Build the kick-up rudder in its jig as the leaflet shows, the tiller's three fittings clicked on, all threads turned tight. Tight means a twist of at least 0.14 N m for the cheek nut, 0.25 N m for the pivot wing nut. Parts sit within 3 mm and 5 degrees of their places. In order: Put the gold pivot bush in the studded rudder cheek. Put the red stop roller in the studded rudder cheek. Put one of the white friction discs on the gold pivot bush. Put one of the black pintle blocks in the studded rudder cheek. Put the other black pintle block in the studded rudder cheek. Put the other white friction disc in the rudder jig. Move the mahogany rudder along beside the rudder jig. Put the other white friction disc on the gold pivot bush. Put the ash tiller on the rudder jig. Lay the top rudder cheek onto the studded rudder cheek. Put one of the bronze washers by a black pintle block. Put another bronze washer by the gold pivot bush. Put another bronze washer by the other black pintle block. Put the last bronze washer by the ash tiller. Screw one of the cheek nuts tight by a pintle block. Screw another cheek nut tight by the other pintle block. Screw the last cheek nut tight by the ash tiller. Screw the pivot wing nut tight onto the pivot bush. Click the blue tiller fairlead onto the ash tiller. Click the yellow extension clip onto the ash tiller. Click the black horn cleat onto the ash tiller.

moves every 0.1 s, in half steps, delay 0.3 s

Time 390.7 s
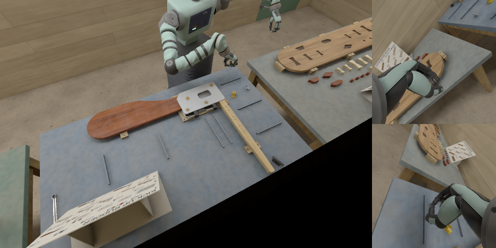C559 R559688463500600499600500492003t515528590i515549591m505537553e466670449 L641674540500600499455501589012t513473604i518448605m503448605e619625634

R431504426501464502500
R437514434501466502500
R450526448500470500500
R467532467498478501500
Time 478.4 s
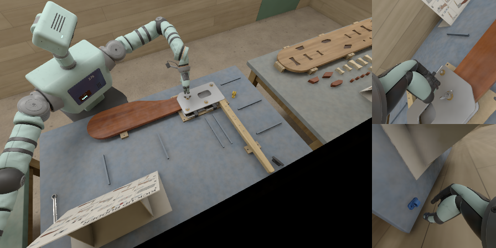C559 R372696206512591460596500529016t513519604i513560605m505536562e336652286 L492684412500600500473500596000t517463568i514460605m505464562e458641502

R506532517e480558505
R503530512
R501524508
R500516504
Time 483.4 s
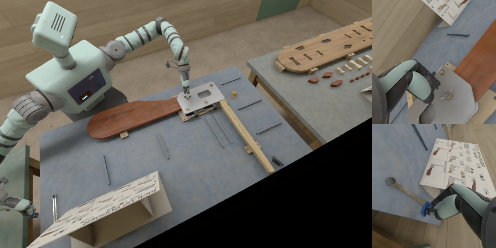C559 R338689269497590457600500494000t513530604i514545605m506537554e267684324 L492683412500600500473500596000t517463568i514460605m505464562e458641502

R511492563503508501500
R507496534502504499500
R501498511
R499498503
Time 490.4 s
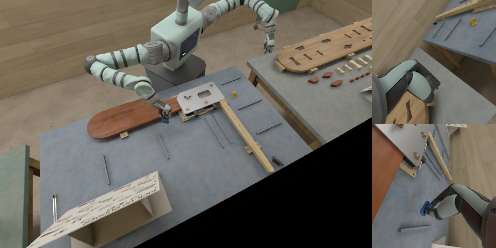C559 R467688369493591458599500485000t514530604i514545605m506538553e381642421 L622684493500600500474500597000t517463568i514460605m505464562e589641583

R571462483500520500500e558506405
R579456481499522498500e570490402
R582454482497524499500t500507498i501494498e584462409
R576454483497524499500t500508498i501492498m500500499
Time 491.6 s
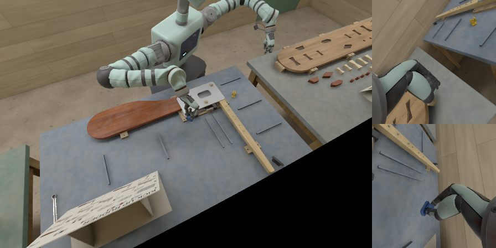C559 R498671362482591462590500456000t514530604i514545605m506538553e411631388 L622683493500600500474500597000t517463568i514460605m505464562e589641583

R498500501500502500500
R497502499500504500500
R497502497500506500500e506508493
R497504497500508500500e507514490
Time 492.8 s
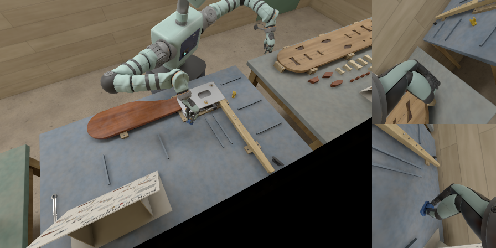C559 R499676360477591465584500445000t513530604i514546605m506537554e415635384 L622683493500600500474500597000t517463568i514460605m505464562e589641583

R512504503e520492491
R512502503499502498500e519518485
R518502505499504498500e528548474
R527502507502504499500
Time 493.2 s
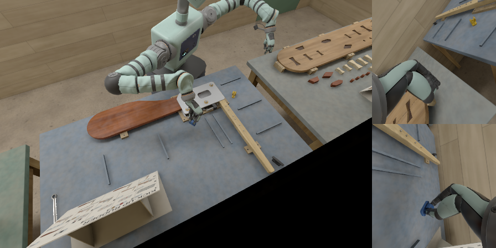C559 R503679360475590466581501442000t513530605i514546605m506537554e420634381 L622684493500600500474500597000t517463568i514460605m505464562e589641583

R535500510500504500500e551544468
R538494511e551514477
R534488511e545492484
R528484509500502500500t500507497e538484487
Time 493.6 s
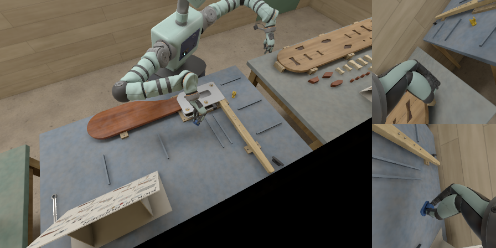C559 R509679361474591467579500439000t513530605i514546605m506537554e428643375 L622683493500600500474500597000t517463568i514460605m505464562e589641583

R523482507e531480490
R518484505501502497500e524478496 Le504502498
R513484505e519478498 Le504504498
R511484504e515480500
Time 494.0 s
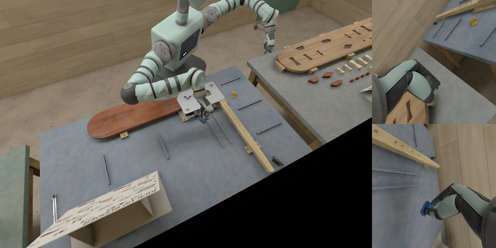C559 R516676363473590467578500438000t513530604i514546605m506537554e437640373 L622683493500600500474500597000t517463568i514460605m505464562e589641583

R507486501e513486500
R503488501500502500500e511490499
R501490502e508496499
Re506498499
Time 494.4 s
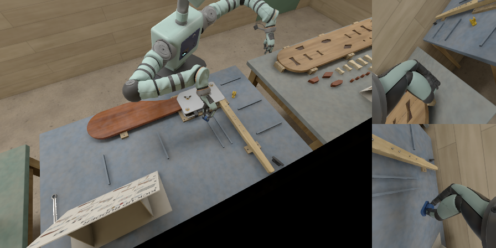C559 R519674364473591467578500437000t513530604i514546605m506537554e439635373 L622684493500600500474500597000t517463568i514460605m505464562e589641583

hold
hold
hold
R519506509500506500500
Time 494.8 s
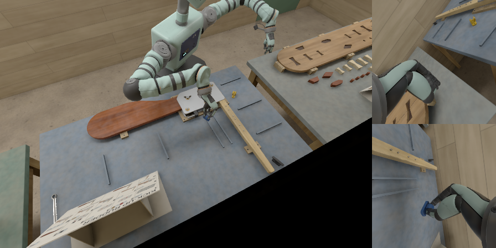C559 R519673364473591468577500437000t513530604i514546605m506537554e440634373 L622683493500600500474500597000t517463568i514460605m505464562e589641583

R543516518500514500500
R562522525500520500500
R573526530498524501500
R578528532497526499500t501508498i501493498
R579530534499526498500t501509497i501491497m500501499
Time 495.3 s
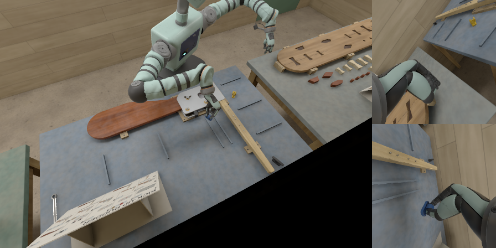C559 R525676366471591470572501431000t513530604i514546605m506537554e454638370 L622683493500600500474500597000t517463568i514460605m505464562e589641583

R577528533499526498500t501510497i501490497
R574528532499524498500t501512496i502489496
R563528528499522498500t501513496i502487495
R549526521499518498500t501514495
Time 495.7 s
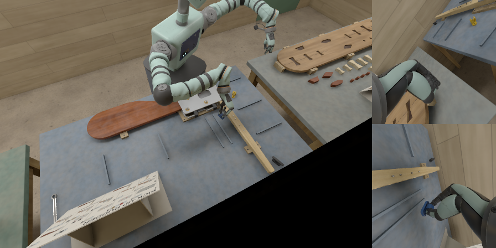C559 R545684374464590477555500416000t513530604i514545606m506538553e480640372 L622684493500600500474500597000t517463568i514460605m505464562e589641584

R528524514499512498500
R511522506501506497500
R501514502
hold
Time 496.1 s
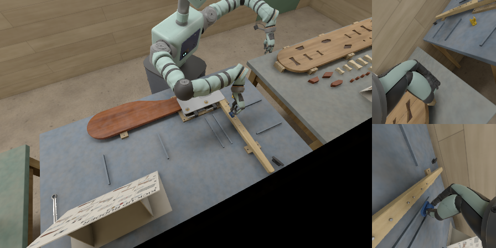C559 R556690379461590481543500410000t513531604i514545606m506538553e495641379 L622684493500600500474500597000t517463568i514460605m505464562e589641584

R497498499500500500500
hold
R498498501
hold
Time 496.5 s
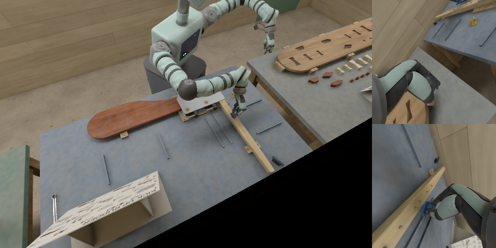C559 R557693380462591482542500409000t512531604i514545606m506538553e496642379 L622683493500600500474500597000t517463568i514460605m505464562e589641584

hold
R503498503497508499500
R510498507495514498500
R511496506495512498500
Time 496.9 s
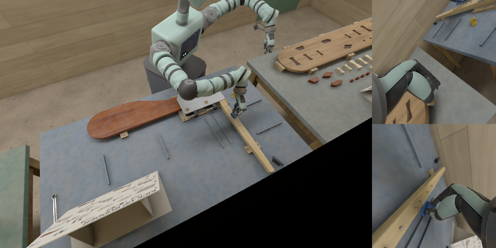C559 R557693380461590482542500409000t512531604i514545606m506538553e496642379 L622684493500600500474500597000t517463568i514460605m505464562e589641584

R509498505497508499500
R503506503
R498514501500502500500
R496512500
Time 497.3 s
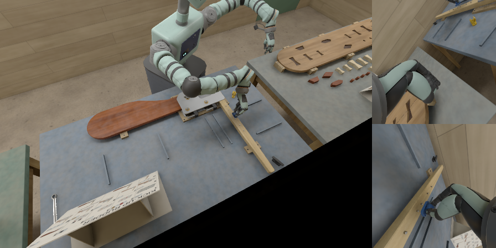C559 R560693381460590483533497406000t512531604i514545606m506538553e501641382 L622684493500600500474500597000t517463568i514460605m505464562e589641584

R496506500
R497504499
R497506499
R496508500
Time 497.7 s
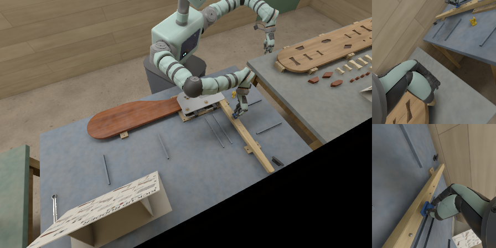C559 R560696381460590483532497405000t512531604i514545606m506538553e501642383 L622684493500600500474500597000t517463568i514460605m505464562e589641584

R496510500e500518500
hold
hold
Rt503513495m500500499
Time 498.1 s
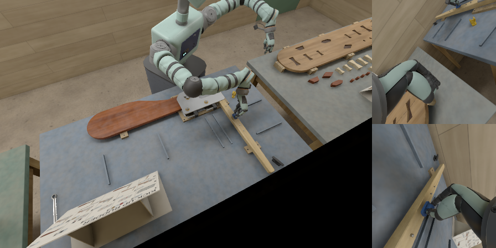C559 R560696381460590483533496406000t512531604i514545606m506538553e501643383 L622683493500600500474500597000t517463568i514460605m505464562e589641583

hold
hold
R495506498
R495504498
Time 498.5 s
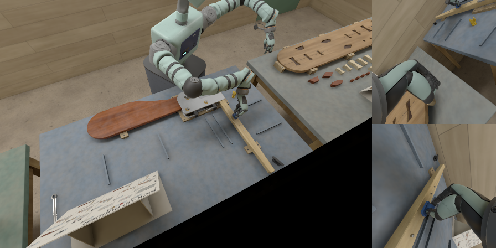C559 R560696381460590483533496406000t512531604i514545606m506538553e501644383 L622684493500600500474500597000t517463568i514460605m505464562e589641583

R492502497
R489502496
R496504495
R501504497
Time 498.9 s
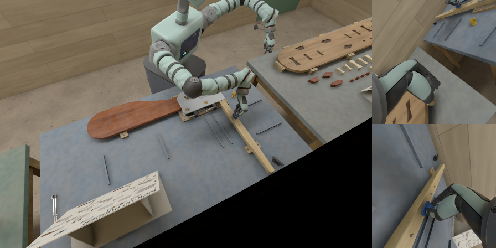C559 R560696381460590483533496406000t513530604i514544605m506538552e501644382 L622684493500600500474500597000t517463568i514460605m505464562e589641583

R503502503
R503496507
R500496509
R497496508
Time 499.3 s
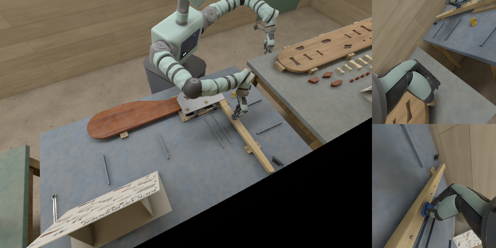C559 R561697380460590483532497405000t512531604i514545605m506538552e501644383 L622683493500600500474500597000t517463568i514460605m505464562e589641584

R494496507
R491496504
R492496501
R494496501
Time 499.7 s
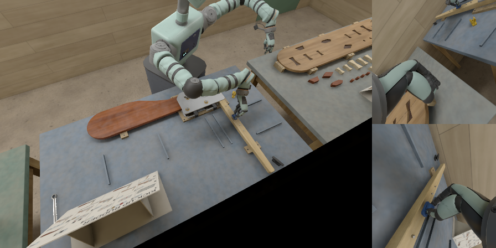C559 R560697381460590483533496406000t512532603i514546606m506538552e501644383 L622684493500600500474500597000t517463568i514460605m505464562e589641584

R496496502
R501498502
R501500502
R499502503
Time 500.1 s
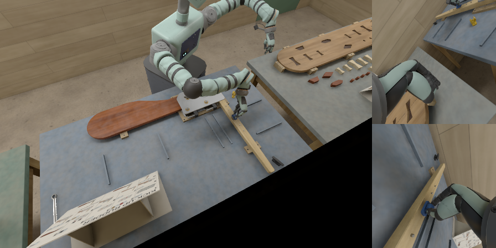C559 R560697381460590483533496406000t513531604i514546606m506538552e501643382 L622684493500600500474500597000t517463568i514460605m505464562e589641584

hold
R496502502
hold
hold
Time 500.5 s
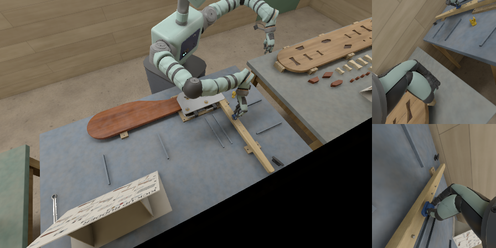C559 R560697381460590483533496406000t512532603i514546606m506538552e501644383 L622683493500600500474500597000t517463568i514460605m505464562e589641584

R496506502t504515495i503483493m500500501
R496512502t505524489i505474486
R496516502t506527486i506471483
R498518501
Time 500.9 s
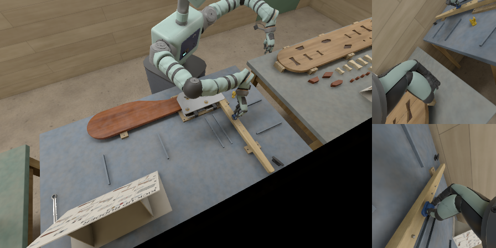C559 R560697381460590483533496406000t512532603i514546606m506538552e501644382 L622684493500600500474500597000t517463568i514460605m505464562e589641584

R498518501t504526486i506471482
R496518502t505527486m500500499
hold
hold
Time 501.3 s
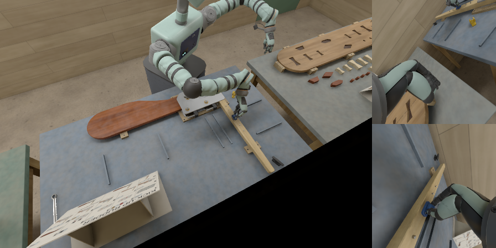C559 R560698381461590482533495406000t511532603i514545605m506538553e501645383 L622683493500600500474500597000t517463568i514460605m505464562e589641583

hold
R496512502
R496504502
R496498502
R496494502
R498492501
hold
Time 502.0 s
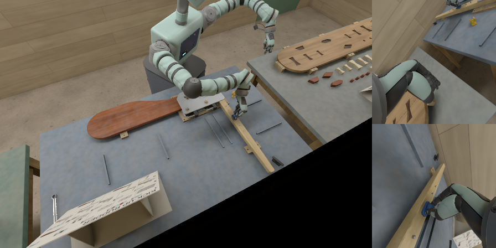C559 R560698380461590482533496406000t512531604i514544605m506538552e501644382 L622684493500600500474500597000t517463568i514460605m505464562e589641583

hold
hold
hold
R499496503t502515494i503485493
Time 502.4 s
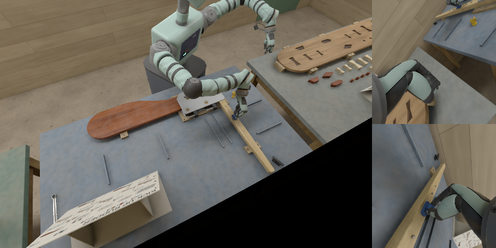C559 R560697380460590483533496406000t512531604i514544605m506538552e501644382 L622683493500600500474500597000t517463568i514460605m505464562e589641584

R499498503t499500500i500499500
Rt500499500i500501500
Rt500499500i500502500
Rt500499499i500501499
Rt501498500i500502500
R496490500t501491500i499510500m500499504
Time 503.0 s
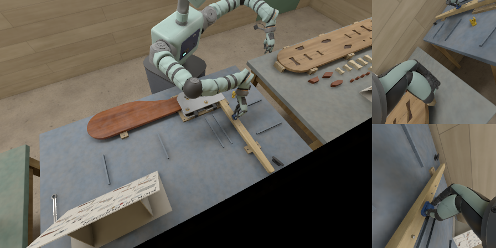C559 R560697381460590483533496406001t512529604i514546605m506538552e501644382 L622683493500600500474500597000t517463568i514460605m505464562e589641584

R496480500i499512500m500499503
R497472499t500495501m500499506
R498466501t500499500i500504500m500500503
R496458502m499500505e502468505
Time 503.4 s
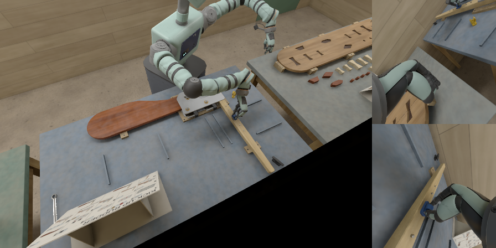C559 R560696381460590483533497406010t513523604i513554605m506537555e501642382 L622684493500600500474500597000t517463568i514460605m505464562e589641584

R496458500i500499500m499500504e500466504
R497472499m500499503
R497488499i500499500m500500502
hold
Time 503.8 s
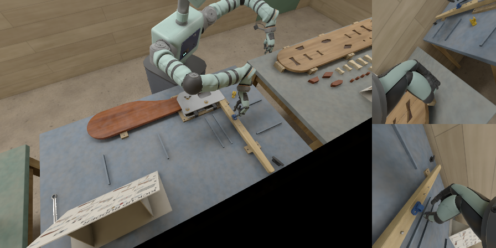C559 R560688381460590483533497406013t513522604i513558605m505537560e501635383 L622684493500600500474500597000t517463568i514460605m505464562e589641584

hold
hold
R493508499510496478500t500497500i500502500
R490520498518490459500
R487524495521488451500
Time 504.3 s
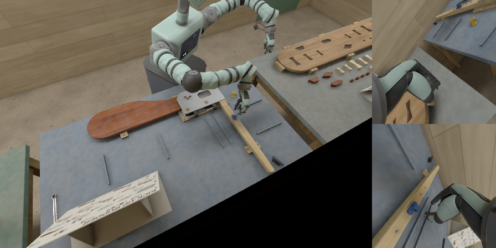C559 R560686381460590483533497406013t513522604i513558605m505537562e500634383 L622684493500600500474500597000t517463568i514460605m505464562e589641584

R487524495522490452500
R492522497516492468500
R496520500509496485500
R498518501502498495500
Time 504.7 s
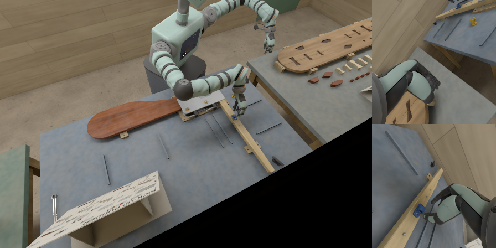C559 R560691380489599494538499408016t513519604i513559605m505537562e484644374 L622683493500600500474500597000t517463568i514460605m505464562e589641584

R498514501
hold
R497500499
hold
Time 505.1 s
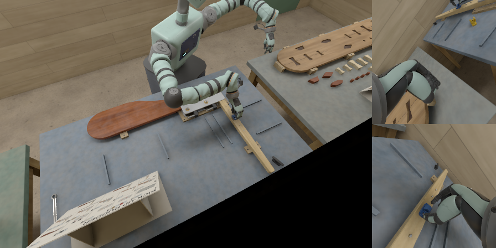C559 R559696380500600500541500409017t513519604i513559605m505537562e480648372 L622684493500600500474500597000t517463568i514460605m505464562e589641584

hold
hold
R498498501t500505500i500495500
R497500499
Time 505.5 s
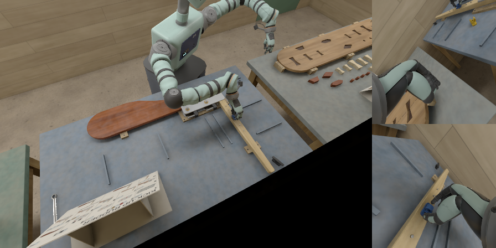C559 R559697380500600499541500409017t513519604i513559605m505537562e480648372 L622684493500600500474500597000t517463568i514460605m505464562e589641584

hold
Rt500504500i500495500
Ri500495500
Rt500503500i500495500
Rt500503501i500499500
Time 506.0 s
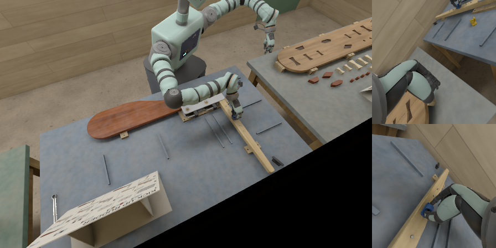C559 R559697380500600500541500409009t513524604i513554605m505537562e480649372 L622684493500600500474500597000t517463568i514460605m505464562e589641584

Rt500503500
Rt500504500
Rt500502500i500498500
R498500501t500506498i501492498
